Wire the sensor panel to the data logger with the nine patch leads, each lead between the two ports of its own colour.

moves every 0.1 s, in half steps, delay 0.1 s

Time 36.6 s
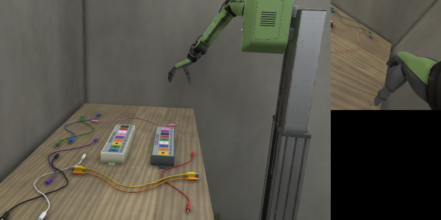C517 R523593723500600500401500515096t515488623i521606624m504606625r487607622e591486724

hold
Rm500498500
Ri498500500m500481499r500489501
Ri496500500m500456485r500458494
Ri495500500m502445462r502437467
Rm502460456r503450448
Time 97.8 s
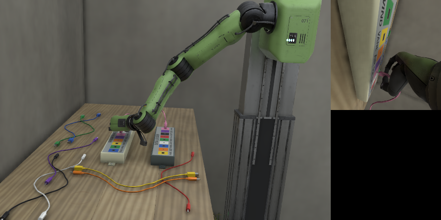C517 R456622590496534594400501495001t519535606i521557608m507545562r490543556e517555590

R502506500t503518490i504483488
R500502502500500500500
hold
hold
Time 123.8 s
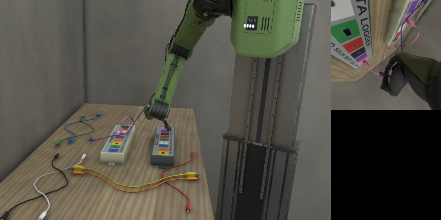C517 R499604605545504589417539540001t518534606i521556608m506545563r490543556e516533592

R434462441490466482500
R423478431494468480500
R427486435498466474500t502510496
R440488446500464470500
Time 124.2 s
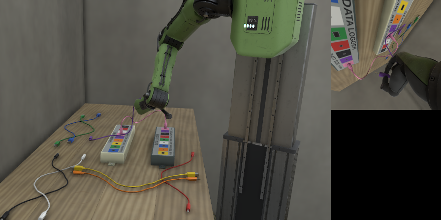C517 R485596593521507597416552515001t518534606i521556608m506545563r490543556e505526592

R456492458498464470500t502511495i500490494
R470494468498464470500t502510495i500490495
R476494472498462470500i500491495
R478496472500462472500
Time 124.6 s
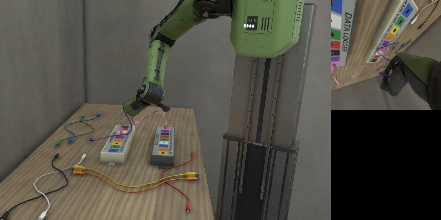C517 R473594583496506600429570493001t518534606i519556608m506545563r490543556e498523590

R480498470502464472500
R484498472504464472500
R486498474504464472500
R490498478506466476500
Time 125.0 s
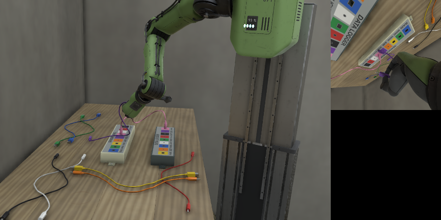C517 R468593577469509595450583476002t519534606i518556608m506545563r490543556e492517589

R492498482506472480500
R496498488504480486500
R498500492502488492500
hold
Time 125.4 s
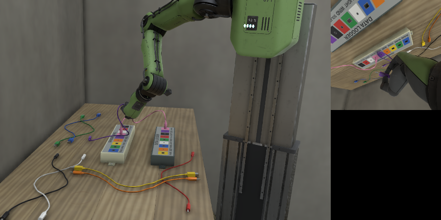C517 R465593573451512587470591470002t519534606i518556608m506545563r490543556e488513588

hold
hold
hold
B498500501
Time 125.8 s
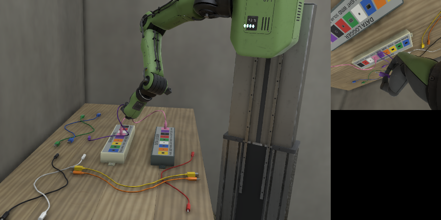C517 R465593572450512586472591470002t519534606i518556608m506545563r490543556e488513588

B493500504
B485500509
B477500515
B470499521
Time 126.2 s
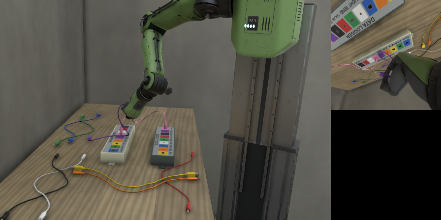C517 R466593574449512585472591470002t519534606i518556608m506545563r490543556e489513590

B463499526
B456499528
R500500500 B450498531
B445498535
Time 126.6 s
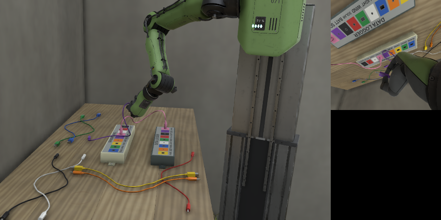C517 R470593580444512582474591468002t519534606i518556608m506545563r490543556e492513598

B440498536
B436497537
B433497540
B431497540
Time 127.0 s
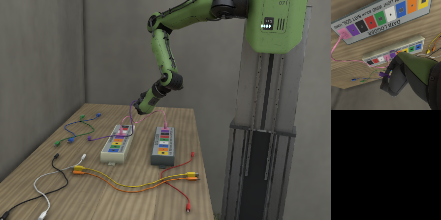C517 R475593590435512575477591466002t519534606i518556608m506545563r490543556e494513610

B430497541
B429497542
B429497541
B430497540
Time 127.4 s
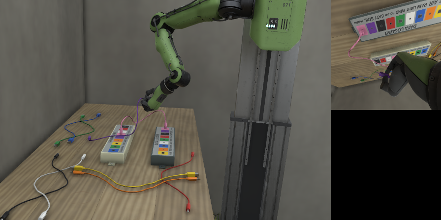C517 R479593604426512566482591463002t519534606i518556608m506545563r490543556e496513626

Rt500510496 B433497539
B436497537
B440497535
B444498531
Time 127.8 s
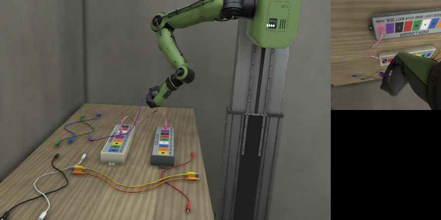C517 R482593618418512556487591461002t518534606i518556608m506545563r490543556e496513642

B449498528
B456498525
B462498522
B468499516
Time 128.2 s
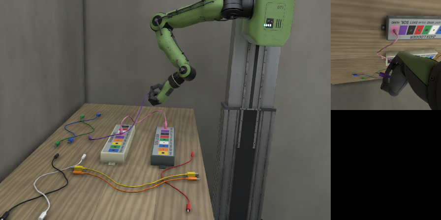C517 R483593628413512548490591460001t518534606i518556608m506545563r490543556e495513653

R500500498 B476499512
B484499508
B492499505
hold
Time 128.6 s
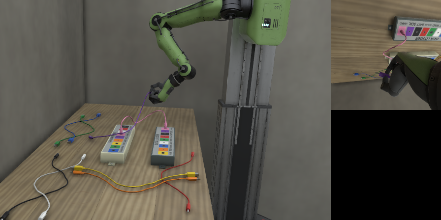C517 R483593635411512545492591459001t518534606i518556608m506545563r490543556e494513660

hold
hold
hold
hold
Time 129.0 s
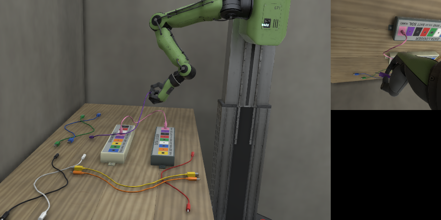C517 R483593634411512545492591460001t518534606i518556608m506545563r490543556e494513660

hold
hold
R518500478496492492500 B500500500
R534500456494482484500
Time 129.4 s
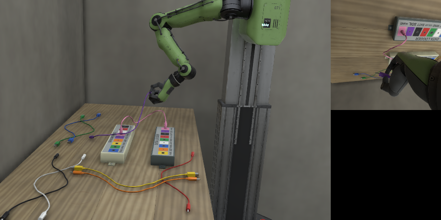C517 R483593634411512544492591459001t518534606i518556608m506545563r490543556e494513660

R544502444496472478500
R550504444500466474500
R550502448504460476500
R546502454508458478500
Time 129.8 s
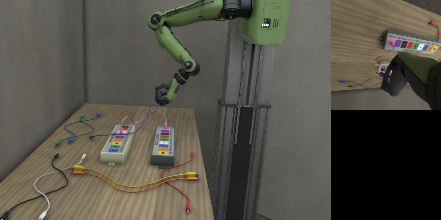C517 R491594622408528527514589458002t518534606i518556608m506545563r490543556e492511656

R542502460510456482500t501510495
R540502462510456484500t501511494i502490494
R540502466510454486500t501513493i502488493
R540504470510454488500t501511495i502490494
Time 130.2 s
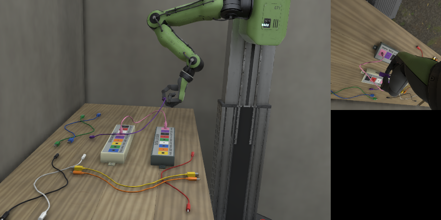C517 R501595612408540498539588473001t518534606i518556608m506545563r490543556e491510654

R538506472508454488500t502512494i501488493
R534512472506456488500t503510495i498490494
R526526474500464484500i502491495
R518538474494476480500
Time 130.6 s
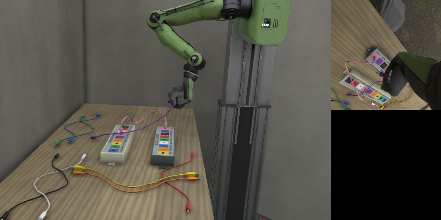C517 R509597604418549471553585494001t518534606i519556608m506545563r490543556e491510654

R512542476492482478500t501511494i500489493
R510542478490484478500t502513493i501487492
R508538480490486476500t502515492i501485491
R506534482490486476500t503517491i502484489
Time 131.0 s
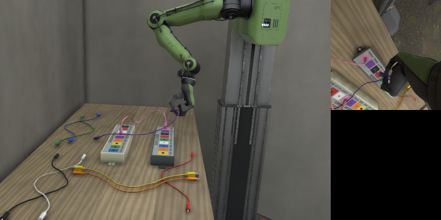C517 R513606598432559456565576499001t518534606i520556609m506545563r490543556e491511655

R506530484490486476500t503518489i504482488
R506528486490486476500t502514492i502486491m500500499
R504522488490486476500t501510496i502490495m500501499r500501499
R504518490490488478500t501509496i502491495
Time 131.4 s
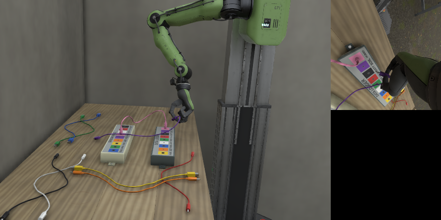C517 R514613594448565445578563501001t519535605i519556608m506545563r490543556e491510655

R504514492490488478500
R504512494490488476500i501490494r500500501
R502508498490488476500
R500504500488488478500
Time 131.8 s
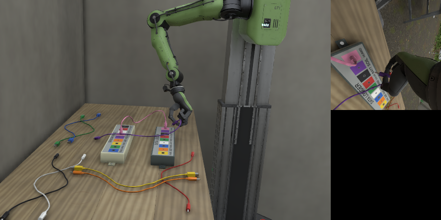C517 R516617592465568436587549505002t518534606i521557609m506546562r490544555e491510654

R498498502488488478500
R498494502490488476500
R496490504490488476500
R496488508488488478500
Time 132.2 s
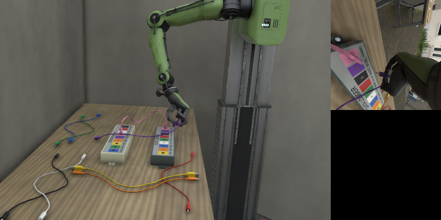C517 R516617592483567428594534509002t518534606i521556609m506546562r490544556e491510655

R496482510488488478500
R494478512488488478500
R492476516488488478500
R490472518488490478500
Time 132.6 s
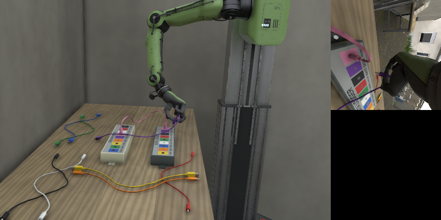C517 R515613594501562421597518516002t518534606i521556609m506546562r490544556e491511655

R490468518488490478500
R488464520488488478500
R488462524488488478500t502510496i500489493m500499501
R486460526486488478500t502512494i500487491
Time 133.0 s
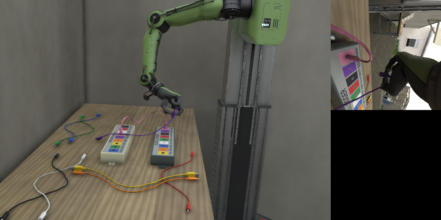C517 R514606598518553417597504523002t518534606i521556609m506546562r490544556e491510655

R486456528484488478500t502514493i501485490
R486456528482490482500t502516491i502484489
R494474522476494494500t503517491i502483488
R506496514474498508500t503519489i503481486
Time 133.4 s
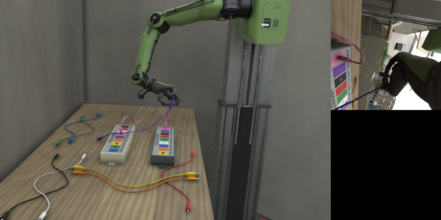C517 R511597604532539414595493531001t519535606i520556608m506545563r490544556e492511656

R516524502480504522500t502517491i503483489
R522544492488510530500t501513494i503487492m500501499r500500499
R520552490498514530500t501509496i502490494
R514552490504518524500t501512495i502488493
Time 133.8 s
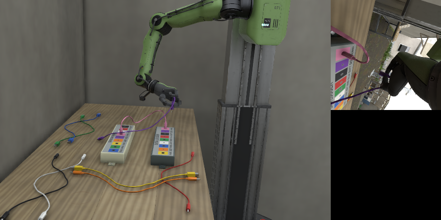C517 R513600605525530408595510529001t519535606i518556608m506545562r490544556e494513661

R510546492506522516500t501514493i503486491
R506540496504522508500t501516492i502484489m500499501
R504532498502520504500t503517490i500482487r500500501
R502524500502516502500t503513493i502486491
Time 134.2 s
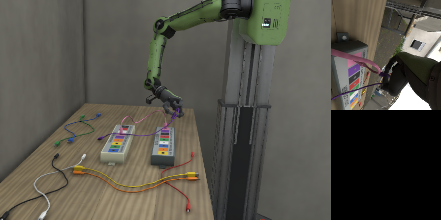C517 R515610603506535406596522514001t518535606i520556609m506546562r490544555e499518667

R502512498t502509497i502491495m500501499r499500500
R500504500i502491495
hold
R500500500t501509496i501490494m500499501r501500500
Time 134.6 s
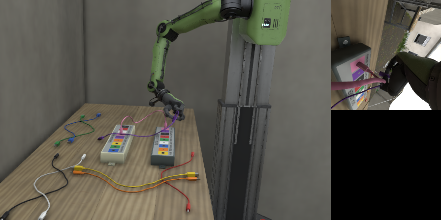C517 R515614603499535406597523508002t519534607i520556609m506546562r489544555e502521670

hold
hold
hold
R482506498498512482500
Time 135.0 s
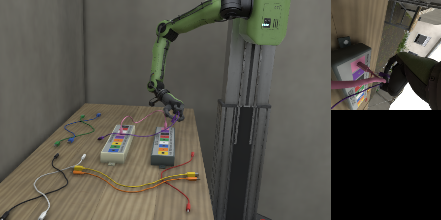C517 R515614603499535406597523508001t519534607i522556609m506545563r490544555e502521670

R466512496496524466500
R466514496496524464500
R472514498496520470500t500512494i499488493
R478514498496516476500t500511494i499489493
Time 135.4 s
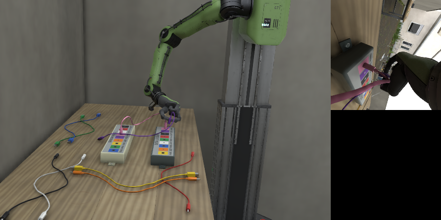C517 R509615602493534406600504494001t519534607i522556609m506545563r490544555e506529670

R484514498498514482500t500510495i500490494
R488514498500510488500
R492510498500508494500
R498506500
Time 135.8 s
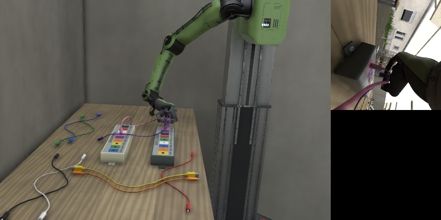C517 R505618602488534407598490484001t517534606i520556609m506545563r490544555e511537668

hold
R500500500500500500500
hold
hold
R500504500500502496500
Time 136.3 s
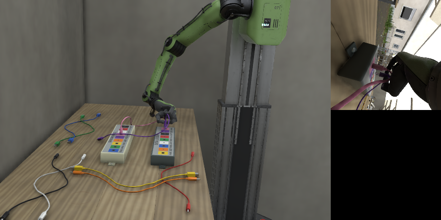C517 R504619602487534407598489482001t517534606i520556609m506545563r490544555e512538668

R502508500500506492500
R502510500498506494500
R502510502498504498500
R500508500500504500500
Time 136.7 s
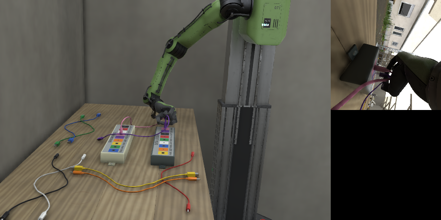C517 R504621602485534407597485479001t517534606i520556609m506545563r490544555e514541667

R500508500
R500504500500502500500
R500502500
Rt502511495i501488493
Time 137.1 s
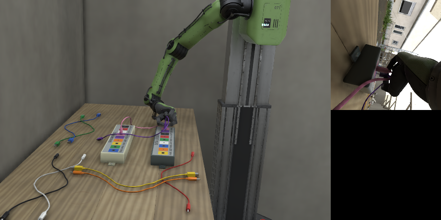C517 R504622602483534407596485477001t517534606i520556609m506545563r490544555e515542667

Rt503513493i502486491
Rt503515492i501485490
Rt502517491i500483489
Rt503516492i503484490
